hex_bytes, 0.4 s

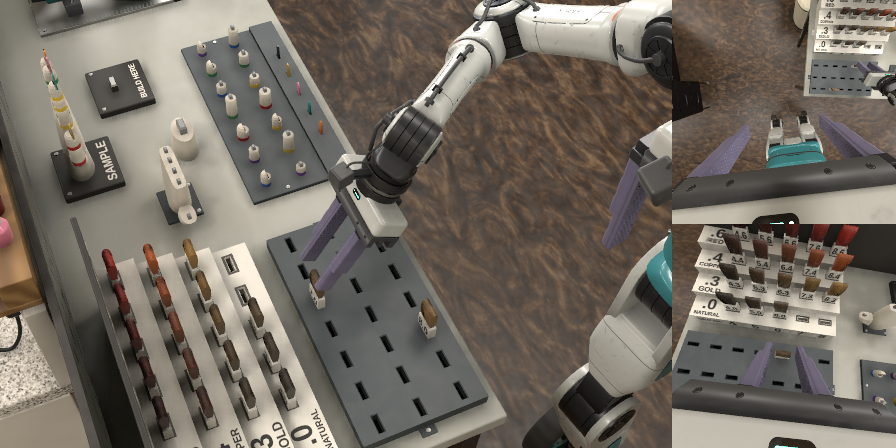R -13 1105 726, -46 86 -20, -40 0 92, 43. L 305 693 437, 0 100 0, -56 0 83, 128. Camera 1991, 1 81 59, 100 -1 0

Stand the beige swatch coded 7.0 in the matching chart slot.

6C9802A1A800800800AA5800800800800800800000
